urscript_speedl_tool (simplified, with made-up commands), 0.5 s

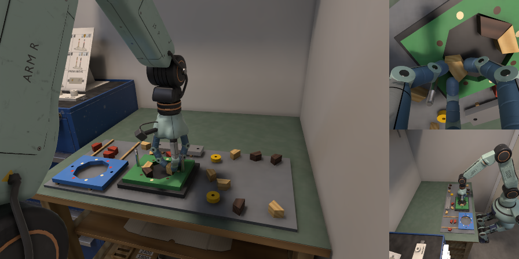R -75 357 580, -2 100 -2, -24 2 97, 21, tips 0 -17 146, 19 11 147, -15 6 145. Base. Camera 417, -2 41 91, 100 4 0

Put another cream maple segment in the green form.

speedl(in_tool([-0.008, -0.004, 0.016, 0.00, 0.00, 0.00]), a=5)
rq_move(244)
set_thumb([0.000, 0.000, 0.000])
set_index([0.000, 0.000, 0.000])
set_middle([0.000, 0.000, 0.000])
set_base([0.000, 0.000, 0.000])
